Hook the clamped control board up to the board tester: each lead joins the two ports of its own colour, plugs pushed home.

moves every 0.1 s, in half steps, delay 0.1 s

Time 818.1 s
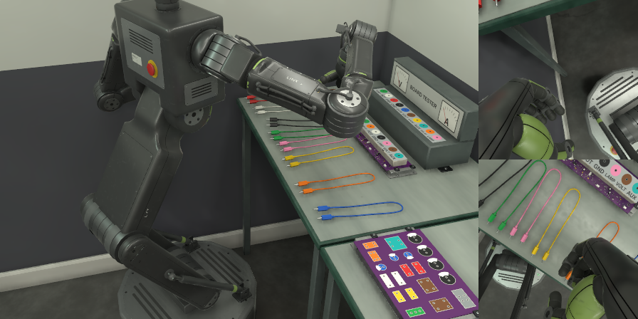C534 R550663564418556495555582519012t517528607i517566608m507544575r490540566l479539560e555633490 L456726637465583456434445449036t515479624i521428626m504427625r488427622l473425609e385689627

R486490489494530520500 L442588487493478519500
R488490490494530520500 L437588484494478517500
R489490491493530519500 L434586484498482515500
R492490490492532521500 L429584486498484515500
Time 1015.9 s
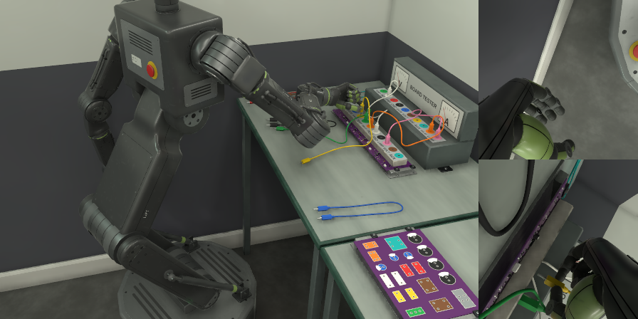C534 R604702627593522469531504595001t519535606i519557608m506545563r490543556l478542551e546675544 L369811602467565431506429430036t515479624i521428626m504427625r488427622l473425609e381687605

R500506500
R500506500
hold
R498506499
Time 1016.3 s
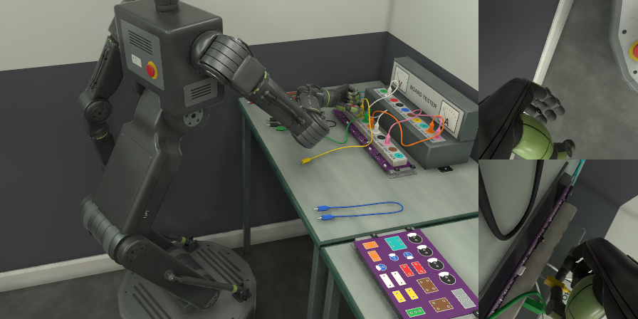C534 R604703627593522469531504595001t518535606i519557608m506545563r490543556l478542551e545675544 L369811602467565431506429430036t515479624i521428626m504427625r488427622l473425609e381687605

R498506499t501510495i501490494
R498506499t502512494i502488493
Rt502514493i503487492
Rt502516491i503485490
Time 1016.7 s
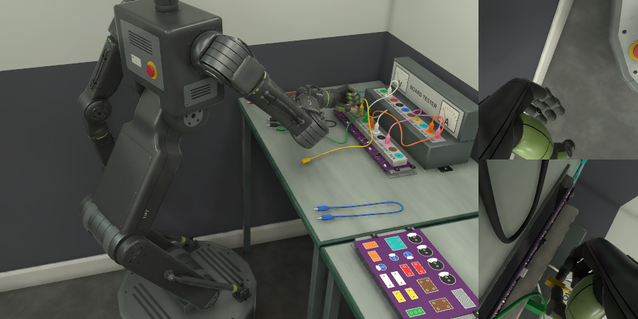C534 R604703627593522469531504595001t518535606i518557608m506545563r490543556l478542551e545675545 L368811602467565431506429430036t515479624i521428626m504427625r488427622l473425609e381687605

Rt503518490i504483489
Rt503519488i504482487
R501504498501500503500t504522486i505479485
R500506500507500511500t504525483i506477482
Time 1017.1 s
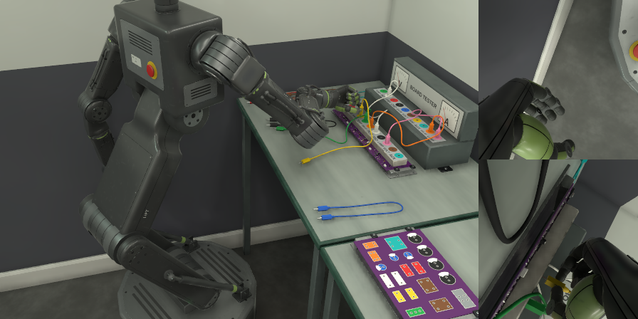C534 R604703627593522469531504595001t518535606i518557608m506545563r490543556l478542551e545675544 L368811602467565431506429430036t515479624i521428626m504427625r488427622l473425609e381687605

R502508501512500519500i506476481
R500514500511500516500t504525482
R498516499506498509500
R496518500505498503500
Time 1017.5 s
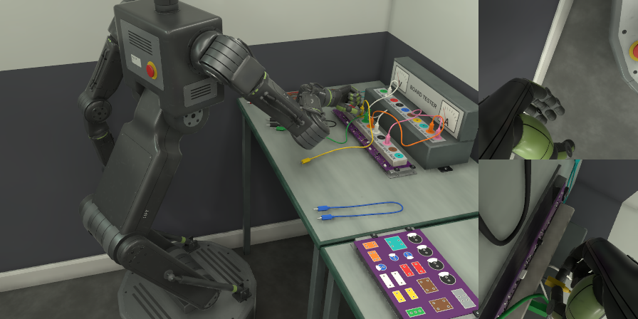C534 R604705627590532471531501595000t518535606i518556609m506545563r490543556l478542551e545675543 L369811602467565432506429430036t515479624i521428626m504427625r488427622l473425609e381687605

R496522500
R494526498503500502500
R495530497
R494532494502500501500
